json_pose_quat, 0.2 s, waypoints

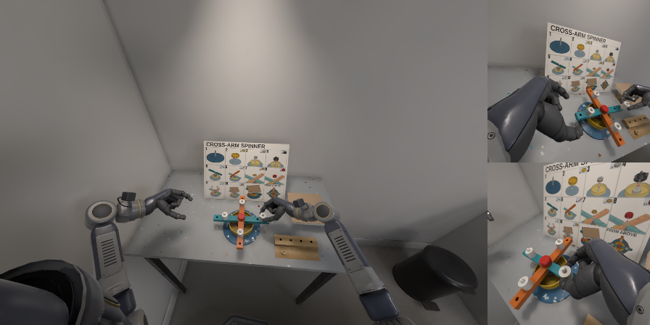R 485 -7 113, -31 68 -66, 92 40 -2, 9, tips 15 30 124, 16 63 125, 7 44 63, -10 41 57, -22 41 51. L 425 282 193, 8 -80 -59, -100 -10 0, 41, tips 15 -8 125, 15 -85 126, 6 -43 74, -10 -41 66, -21 -39 60. Base. Camera 117 14 709, 75 12 -65, 16 -99 0
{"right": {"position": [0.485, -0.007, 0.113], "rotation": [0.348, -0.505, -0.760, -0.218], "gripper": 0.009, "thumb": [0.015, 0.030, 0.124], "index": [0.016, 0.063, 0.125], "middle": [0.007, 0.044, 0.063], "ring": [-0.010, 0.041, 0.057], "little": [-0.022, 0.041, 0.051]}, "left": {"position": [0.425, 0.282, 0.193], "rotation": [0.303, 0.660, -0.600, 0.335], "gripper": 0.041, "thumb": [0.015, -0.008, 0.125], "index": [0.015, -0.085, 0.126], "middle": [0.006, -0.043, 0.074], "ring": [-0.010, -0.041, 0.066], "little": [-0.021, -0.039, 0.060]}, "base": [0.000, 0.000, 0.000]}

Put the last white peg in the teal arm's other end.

{"right": {"position": [0.493, 0.010, 0.110], "rotation": [0.351, -0.496, -0.764, -0.217], "gripper": 0.000, "thumb": [0.018, 0.058, 0.112], "index": [0.021, 0.034, 0.112], "middle": [0.007, 0.045, 0.062], "ring": [-0.010, 0.042, 0.056], "little": [-0.021, 0.041, 0.051]}, "left": {"thumb": [0.015, -0.009, 0.125], "ring": [-0.010, -0.040, 0.066]}}
